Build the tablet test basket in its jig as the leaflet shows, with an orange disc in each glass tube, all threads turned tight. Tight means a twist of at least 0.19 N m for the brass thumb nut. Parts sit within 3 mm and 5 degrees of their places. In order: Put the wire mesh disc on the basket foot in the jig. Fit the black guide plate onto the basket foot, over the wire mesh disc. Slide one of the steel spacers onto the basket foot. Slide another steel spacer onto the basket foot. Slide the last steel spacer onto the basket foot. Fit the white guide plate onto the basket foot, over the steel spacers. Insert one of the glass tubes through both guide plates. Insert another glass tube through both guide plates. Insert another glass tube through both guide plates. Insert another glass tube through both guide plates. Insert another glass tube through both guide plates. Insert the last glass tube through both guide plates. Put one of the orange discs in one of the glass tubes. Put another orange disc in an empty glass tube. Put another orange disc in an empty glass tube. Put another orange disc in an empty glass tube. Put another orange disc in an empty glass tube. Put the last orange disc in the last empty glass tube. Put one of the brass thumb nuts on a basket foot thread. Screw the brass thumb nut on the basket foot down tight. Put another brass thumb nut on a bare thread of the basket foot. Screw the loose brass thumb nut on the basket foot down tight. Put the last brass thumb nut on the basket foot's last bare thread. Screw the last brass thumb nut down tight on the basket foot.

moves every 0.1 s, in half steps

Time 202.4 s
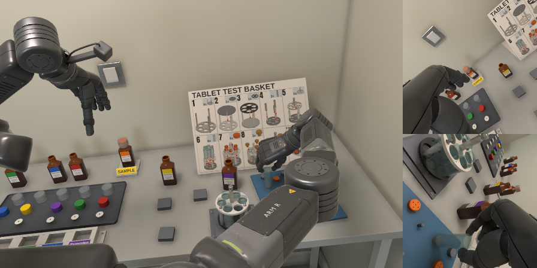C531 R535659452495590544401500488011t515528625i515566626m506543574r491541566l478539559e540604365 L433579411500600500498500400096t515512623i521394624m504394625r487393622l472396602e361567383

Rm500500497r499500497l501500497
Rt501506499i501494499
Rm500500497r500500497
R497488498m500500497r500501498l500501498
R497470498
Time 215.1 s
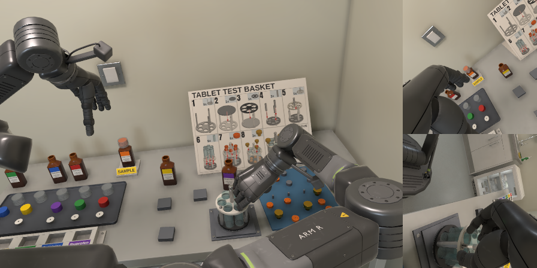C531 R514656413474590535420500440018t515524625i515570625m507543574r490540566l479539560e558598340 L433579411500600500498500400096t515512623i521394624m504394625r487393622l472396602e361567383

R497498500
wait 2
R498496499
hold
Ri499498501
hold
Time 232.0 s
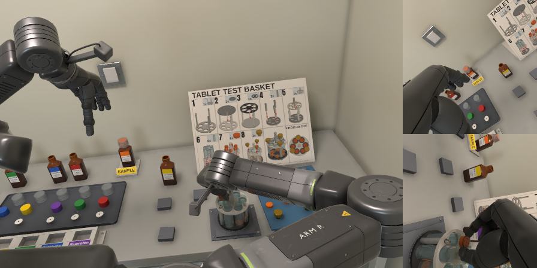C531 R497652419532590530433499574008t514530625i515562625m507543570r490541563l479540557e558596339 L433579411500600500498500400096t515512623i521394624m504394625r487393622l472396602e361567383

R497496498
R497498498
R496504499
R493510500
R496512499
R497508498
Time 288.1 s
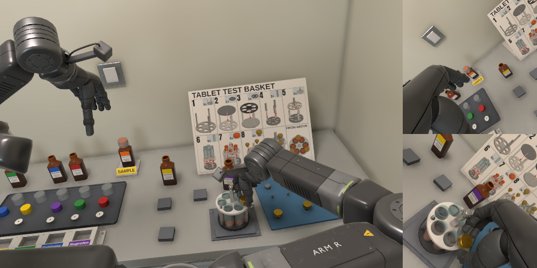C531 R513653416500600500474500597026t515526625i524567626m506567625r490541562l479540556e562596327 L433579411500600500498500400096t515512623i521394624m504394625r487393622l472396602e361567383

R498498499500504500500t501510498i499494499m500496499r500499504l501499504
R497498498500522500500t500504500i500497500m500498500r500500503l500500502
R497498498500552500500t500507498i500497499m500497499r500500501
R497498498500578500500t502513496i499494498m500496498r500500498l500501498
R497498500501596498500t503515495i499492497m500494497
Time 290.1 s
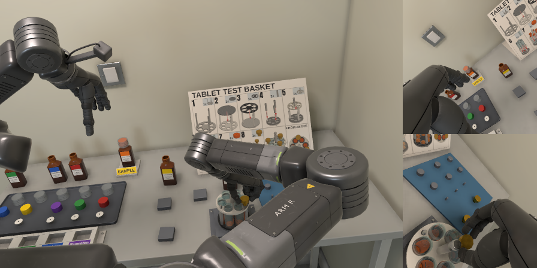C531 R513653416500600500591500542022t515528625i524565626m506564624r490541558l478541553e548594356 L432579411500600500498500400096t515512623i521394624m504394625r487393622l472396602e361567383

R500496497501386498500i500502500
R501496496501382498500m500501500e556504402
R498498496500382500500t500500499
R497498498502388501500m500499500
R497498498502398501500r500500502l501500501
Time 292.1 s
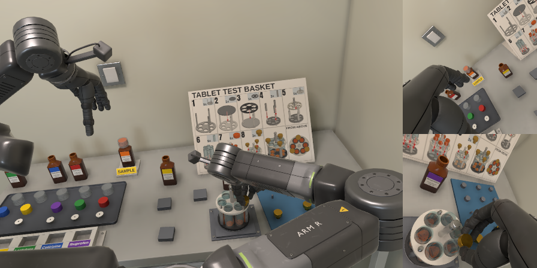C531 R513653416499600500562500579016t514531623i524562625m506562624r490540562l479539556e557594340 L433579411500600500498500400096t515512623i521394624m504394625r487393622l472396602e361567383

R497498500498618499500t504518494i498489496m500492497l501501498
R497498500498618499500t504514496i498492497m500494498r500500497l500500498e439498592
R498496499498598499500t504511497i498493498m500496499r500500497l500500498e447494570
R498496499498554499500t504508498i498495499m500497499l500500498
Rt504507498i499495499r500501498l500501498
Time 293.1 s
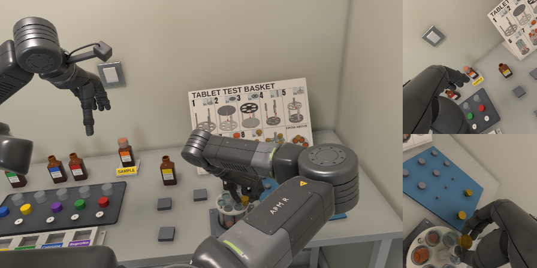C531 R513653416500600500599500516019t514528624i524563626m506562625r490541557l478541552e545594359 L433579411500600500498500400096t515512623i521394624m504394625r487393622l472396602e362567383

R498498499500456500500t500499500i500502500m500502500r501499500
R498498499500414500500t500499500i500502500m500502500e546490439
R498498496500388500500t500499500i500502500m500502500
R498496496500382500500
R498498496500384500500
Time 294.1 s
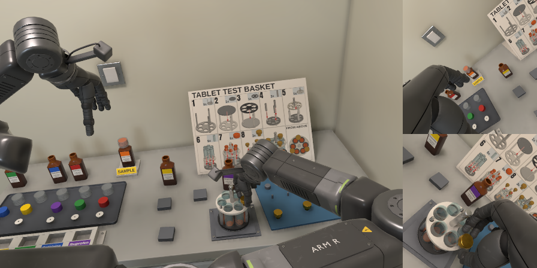C531 R513653416500600500477500597025t515527624i524567626m506566625r490540563l479539557e562595328 L433579411500600500498500400096t515512623i521394624m504394625r487393622l472396602e361567383

R498496499r500500502l500500502
Ri500499499r500500502
Rr500500502l500500502
Ri500498500r500500502
Rt501504500i500496500m501496500
R498498499500504500500
R497498498500528500500t500502500i500499500m500499500
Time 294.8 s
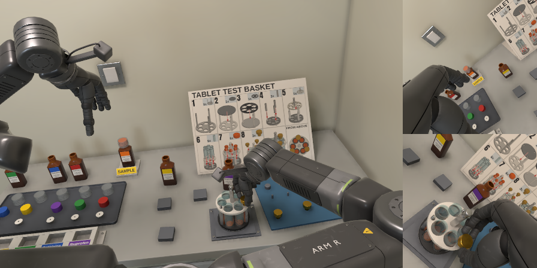C531 R513653416500600500476500597020t515529624i524564625m507564625r490540566l479539560e562595327 L433579411500600500498500400096t515512623i521394624m504394625r487393622l472396602e361567383

R497498498500560500500t501510497i499495498m499497498r500500499l500500499
R497498498501582498500t502521493i498490497m499492496r500500497l501500497
R498496499501598498500t503526490i498487495m499488495
R500496500500610500500t503522492i498488496m500489496r500500497
R499496502500616500500t504523491i498486495m500488495r500500497l501501497
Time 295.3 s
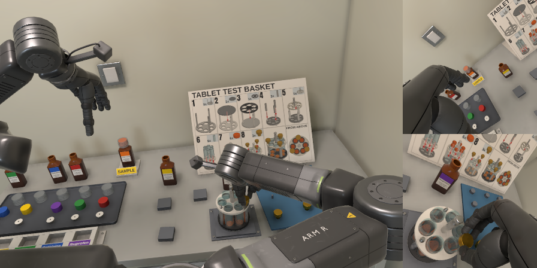C531 R513653415500600500546500589016t514532623i524563625m505563624r490540563l479539557e558595339 L432579411500600500498500400096t515512623i521394624m504394625r487393622l472396602e361567383

R500496500500618500500i497487496m500490496e447492597
R498496499500618500500t503521492i498489496m500491496r500500497
R498496499498610499500t503519493i498490497m500492497r500500497l500500498e438492583
R500496497498572499500t503517494i498490497l500500498
R500496497t503516494i498491497m500493497r500501497l500500498
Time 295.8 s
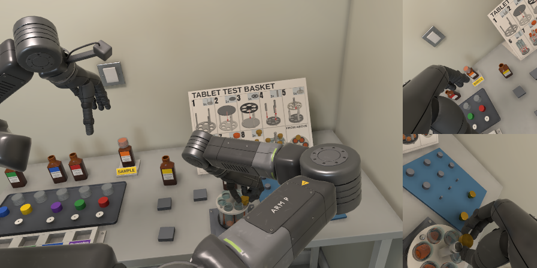C531 R513653416500600500598500518016t514532623i524562625m506563624r490540559l479540553e545593359 L432579411500600500498500400096t515512623i521394624m504394625r487393622l472396602e361566383

R499496494500506500500t503515495i498492497m500494497l500501498
Rt503514496m500494498
Rt503515496r499501499
Rt503517495m500494498l500501499
Rt501509498i499496499m500497499r500501500
R498496499500498500500t500500499i500501500m500500499r501500500l500499500
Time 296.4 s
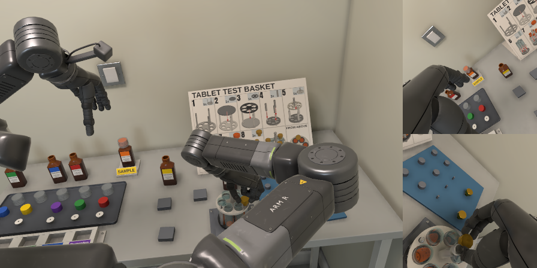C531 R513653416500600500599500515017t515531624i524562625m506563625r490542556l478541551e545593359 L433579411500600500498500400096t515512623i521394624m504394625r487393622l472396602e361566383

R498496499500472500500t500499500m500501500l500499501
R498496499500428500500t500499500i500501500m500501500
R500496497500396500500e553494427
R500498497501386498500
R498498496500384500500
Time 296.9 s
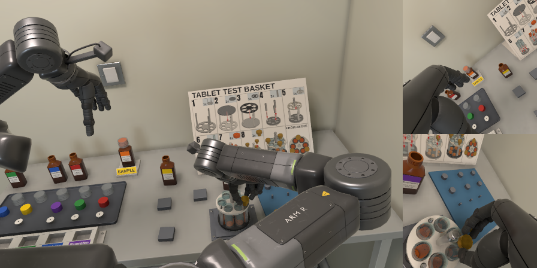C531 R513653416500600500571500571021t515528624i524564625m506564625r491541557l478540552e554593346 L433579411500600500498500400096t515512623i521394624m504394625r487393622l472396602e361567383

R497498498500382500500t500502499
R497498498502388501500
R497498498502400501500e524504436
R498498499502410501500
R497496500502440501500
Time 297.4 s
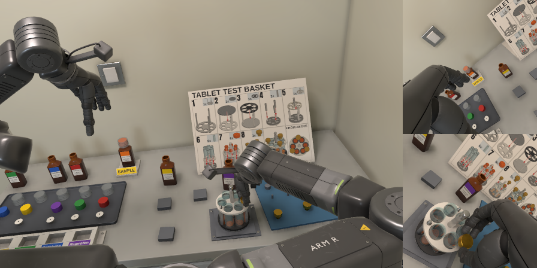C531 R513653415501600500485501599021t515529623i524564625m506565625r491541557l478540552e562595328 L433579411500600500498500400096t515512623i521394624m504394625r487393622l472396602e361567383

hold
hold
hold
Rt500498501i499501501m500501501r499499509l501499508
R498498499500508500500t501512497i499494498m500495498r499499508l501499507
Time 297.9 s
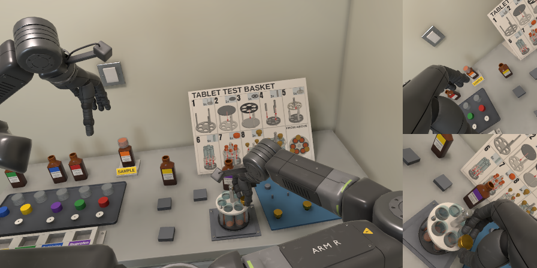C531 R513653416500600500475500597022t515528624i524564625m506565625r491540561l479539556e562595327 L433579411500600500498500400096t515512623i521394624m504394625r487393622l472396602e361567383

R498498499500538500500t503527491i498487496m499488495r499500504l501500503
R498498499500568500500t504535484i497482493m499483492r500500497l500500498
R498496499500588500500t504530487i497486495m499486494r500500497
R497496500500602500500t504528489i498485495r500500497l500500498
R497496500500612500500t503524491i498486495m500487495r500500497l501501498e461492588
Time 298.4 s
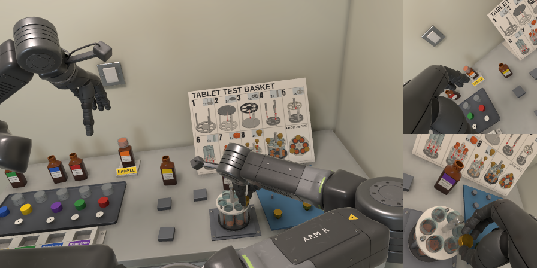C531 R513653416500600500542500591015t514532623i524562625m505562624r490540560l479540555e559595336 L433579411500600500498500400096t515512623i521394624m504394625r487393622l472396602e361567383

R497496500500616500500t503522492i498488496m501489496l501501498
R500498500501618498500t503518494i498491497m501492497r500501497l500501498e444492598
R498498499500620500500t503514496i499493498m500494498l500500498
R498496499498600499500t503511497i499495498m500495498l500501498e446492572
R497496498498558499500t502509498i499496499m500496499r500501499
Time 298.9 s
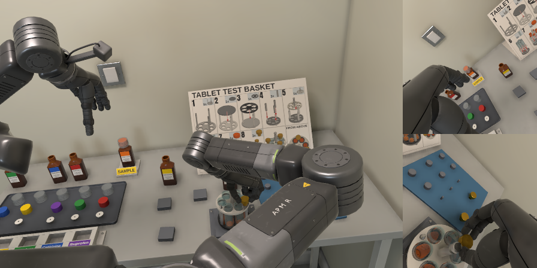C531 R513653416500600501598500519017t514530624i524562625m506563625r490541557l479541552e546594358 L432579411500600500498500400096t515512623i521394624m504394625r487393622l472396602e361567383

Rl500501499
Rt502507498i499497499m500498499r499501499
Ri499497499m500497499r499501499
Rt502506498m500498499
Rt500503500i500499500m500499500
R500498497500494500500t499500500i501500500m500501500r501499501
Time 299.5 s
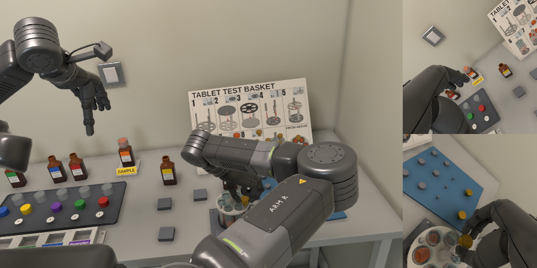C531 R513653416500600500599500515018t515530624i524563625m506563625r490543556l478542551e545593360 L433579411500600500498500400096t515512623i521394624m504394625r487393622l472396602e361567383

R500498497500460500500t500499500i500501500
R500498497500418500500t500498500i500502500m500502500
R500498497500390500500e560494417
R500496497500384500500
R497496498500382500500
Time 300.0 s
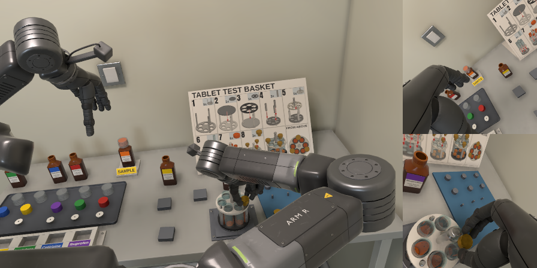C531 R513654416500600499567500574023t514527624i524565625m506565625r491541557l478542551e555593345 L433579411500600500498500400096t515512623i521394624m504394625r487393622l472396602e362567383

R496496499502382501500r500500501l500499501
R498498499502392501500i500501500m500501500r500499502e533504420
R498496499502404501500r500499504l500499501
R497494500502418501500l500500502
R498498499502450501500r499500504l501498503
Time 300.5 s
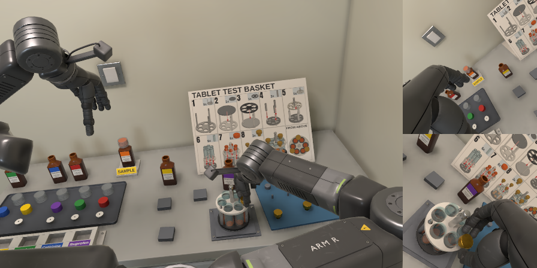C531 R513653415501600499483501598024t514527624i524566625m506566625r491540560l478541553e562594328 L433579411500600500498500400096t515512623i521394624m504394625r487393622l472396602e361567383

R500496500r499501503l501499505
Rr500500504l500500503
Rr500500502l500500503
Rr500499503l500500503
hold
R498498499500504500500t501511498i499495499m500495499r499500500l501500500
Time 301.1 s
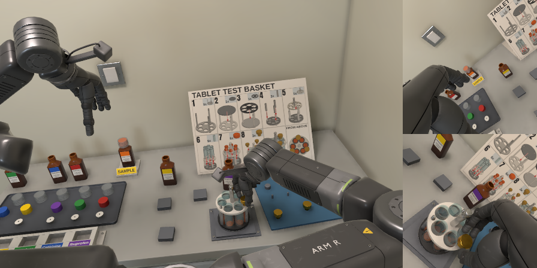C531 R513653416500600500475500597024t514527624i524566625m506566625r490540566l478539559e562595327 L433579411500600500498500400096t515512623i521394624m504394625r487393622l472396602e361567383

R497498498500524500500t501502500i500498500m500497500r500501500l500500501
R497498498500556500500t501507498i499497499m500497499l501500500
R496498499500580500500t502518494i499492497m500493497r500500498l500500498
R497498500500598500500t504527489i498487495m499488494r500500497
R497496500500610500500t504525491i498488496l501500497
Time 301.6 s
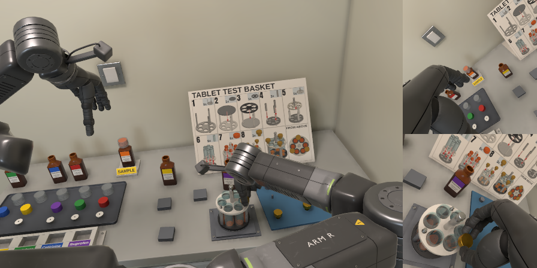C531 R513653415499600500526501597016t514532623i524563624m506563624r490540564l479539558e560594334 L433579411500600500498500400096t515512623i521394624m504394625r487393622l472396602e361567383

R497496500501616498500i498488496r500500497l501501498
R499496502501618498500m500489496r500500497l501501498
R500496500498618499500t504523492i498488497m500490497l500500498e437494598
R498496499498614499500t504521493i498490497m500491497r500500497l500500498e439492584
R498496499498578499500t504518494i498491498m500492497l500500498
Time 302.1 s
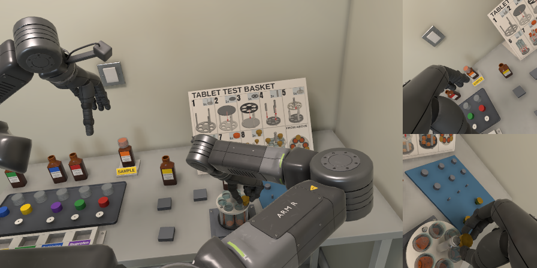C531 R513653416499600501596500529016t514532624i524563625m505563625r490540560l479540554e547593357 L432579411500600500498500400096t515512623i521394624m504394625r487393622l472396602e361567383

Rt504514495i498493498m500494497r500501497l500501498
Rt504511497i499494499m500495498l500501498
R498496496500502500500t503509497i499495498m500496498r500501498
Rr500501498l500501498
Rm501497498
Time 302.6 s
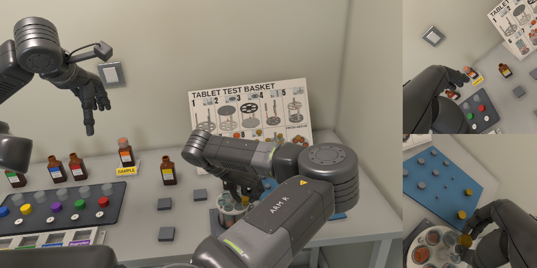C531 R513653416500600501599500515017t515531624i524563625m506562624r490541557l478541551e545593359 L433579411500600500498500400096t515512623i521394624m504394625r487393622l472396602e361567383

Rt502512497i499494499r499501499
R498496499500498500500t501507498i500496499m500498499r500501500
R498496499500496500500t500501500i500499500m499499500r500500501l500500501
R498498499500476500500t500499500i500501500m499500500e509490487
R498498499500434500500t500498500i500502500m500501500
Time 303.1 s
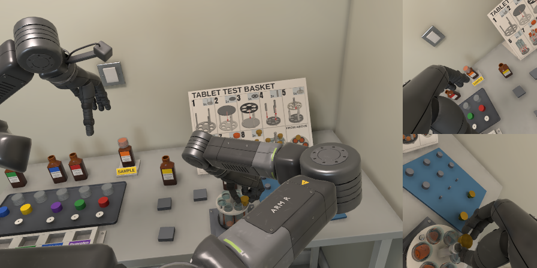C531 R513653416500600500596500527020t515529624i524564625m505563624r490542557l478542551e546593358 L433579411500600500498500400096t515512623i521394624m504394625r487393622l472396602e361567383

R498498499500400500500
R500498497500386500500i500500499
R500496497500382500500t500501500
R498496496503382500500
R497496498503388500500i500500501
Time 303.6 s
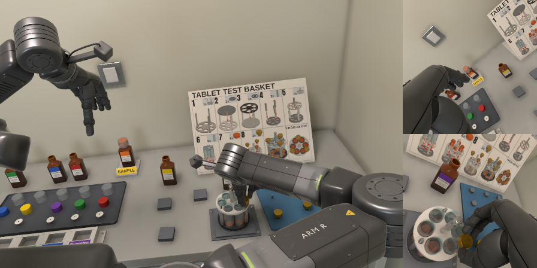C531 R513653416500600499538501592021t515528624i524565624m506564624r490542557l478542551e559594337 L433579411500600500498500400096t515512623i521394624m504394625r487393622l472396602e361566383

R497496498502400501500
R498498499499410502500
R497498500502436501500
R497496500
hold
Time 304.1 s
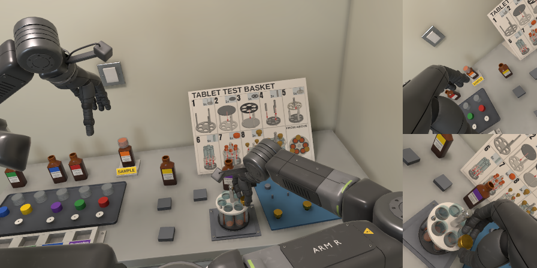C531 R513653416500600500475500597021t515528624i524565625m506564624r490542557l478542552e562595327 L433579411500600500498500400096t515512623i521394624m504394625r487393622l472396602e361566383

R498496499500500500500
R498498499
Rt500501499
Rt500499500i500498500m501499501r500498509l501497508
R498498499500502500500t501508499i499496499m500498500r500498508
R497498498500514500500t502520494i499490497m500492497r500500504l501499504
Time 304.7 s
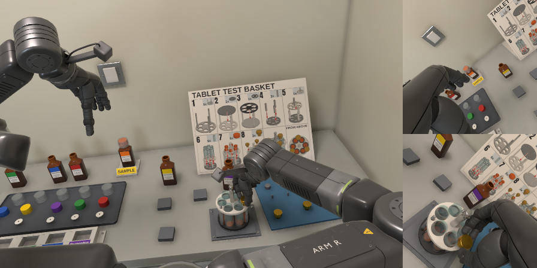C531 R513653416500600500475500597020t515528624i524563625m506564625r490540563l479539557e562595327 L433579411500600500498500400096t515512623i521394624m504394625r487393622l472396602e361566383

R498498496500544500500t503530489i498486495m499487494r500501498l500501498
R497496498500570500500t503526490m500489495r500500497l501500497
R497496500500590500500t503522492i498488496r500500497l501500498e484492550
R497496500500604500500t503519493i498489496m500490496r500500497l501501498
R497496500500614500500t503517494i498491497m499493497l500500498
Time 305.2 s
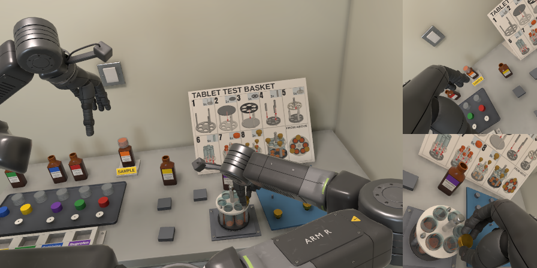C531 R513653416500600500536500593016t514531624i524562625m507563625r490541560l479540555e559594336 L433579411500600500498500400096t515512623i521394624m504394625r487393622l472396602e361567383

R497496500500618500500t503514496i498493498m499494498r500500497l500500498e446488602
R500496500500618500500t502512497i499494498m500495498l500500498
R500496500498618499500t502511497r499501498l500501498
R498496499498594499500t502511497m500496498e444494571
R497496498500548497500t503510498i499495499m500496499l500501499
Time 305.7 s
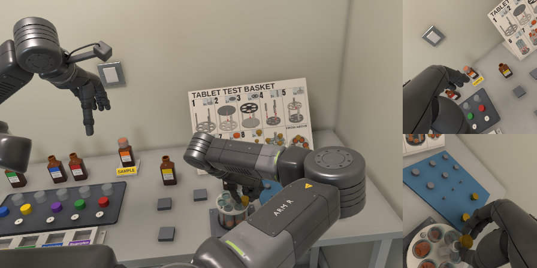C531 R513653416500600500598500522017t514530624i524562625m506563625r490541557l479541552e546593358 L432579411500600500498500400096t515512623i521394624m504394625r487393622l472396602e361567383

Ri499496499r500501499l500501499
hold
Rr500501499
Rt502507498i499497499m500498499
Rt500502500i500499500m500499500
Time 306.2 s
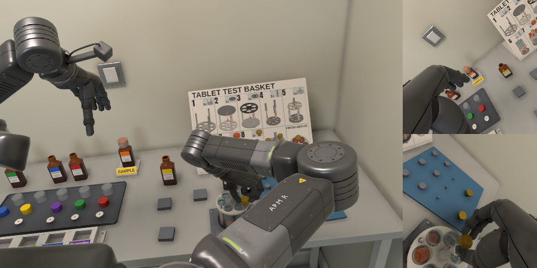C531 R513653416500600501599500516018t515530624i524563625m506563625r490542556l478542551e545592360 L433579411500600500498500400096t515512623i521394624m504394625r487393622l472396602e361566383

R498498499500490500500t500499500i500501500m500501500
R500498497500452500500t500499500i500501500m500501500r500499500
R500498497500410500500t500498500i500502500m500502500
R500498497500388500500i500502500m500502500
R498498496500384500500i500502500e559500404
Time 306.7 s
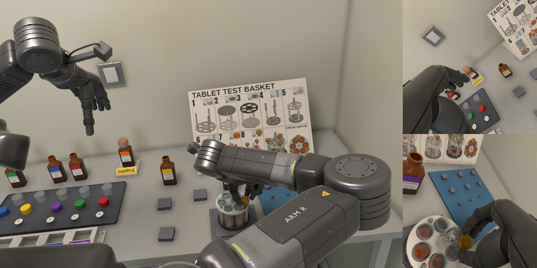C531 R513653416500600500571500570023t514527625i524565625m506566625r490541556l478542551e553593349 L433579411500600500498500400096t515512623i521394624m504394625r487393622l472396602e361566383

R497496498500382500500
R497496498500384500500
R497494500502396501500r500499502l500499501
R498496499502408501500i500501500r500499506l501498505
R498496499502424501500r500499505l500499504
